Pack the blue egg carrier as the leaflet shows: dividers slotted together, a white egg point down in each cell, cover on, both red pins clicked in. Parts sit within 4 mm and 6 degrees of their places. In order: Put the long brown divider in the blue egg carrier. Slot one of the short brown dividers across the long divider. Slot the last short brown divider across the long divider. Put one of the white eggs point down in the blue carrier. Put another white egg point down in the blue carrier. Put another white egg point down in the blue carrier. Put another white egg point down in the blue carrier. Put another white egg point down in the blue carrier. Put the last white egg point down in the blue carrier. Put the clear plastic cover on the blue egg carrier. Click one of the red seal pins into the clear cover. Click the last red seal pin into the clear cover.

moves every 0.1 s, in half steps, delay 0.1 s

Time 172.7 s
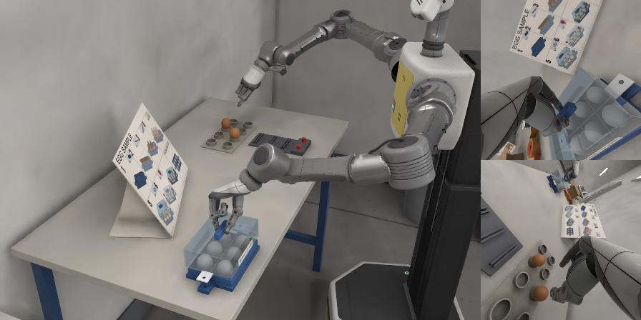C529 R504695727458590514462497408030t513519634i516583635m507547580r489543571e609629782 L490704522486591461592498461002t517462633i517437635m507452568r489453561e596634491

L510504497500500504500t504469486
L510506497500500506500t504469486
L508512499502500506500t504469486
L506520500502500506500t504469486
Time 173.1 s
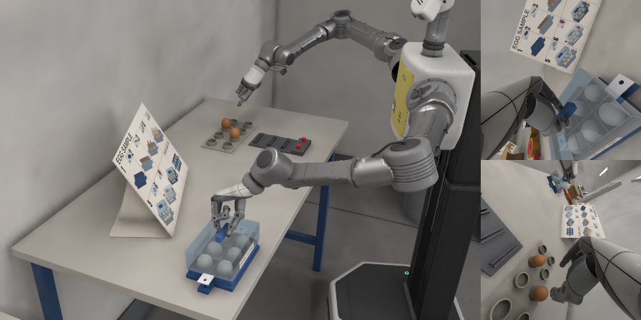C529 R504695727458590514462497408030t513519634i516583635m507547580r489543571e610629782 L491706521483591461592501461002t517462633i517437635m507452568r489453561e597635490

L504520500502502506500t504469486
L504516500t504469486
L504508502500500502500t504469486
Lt504469486
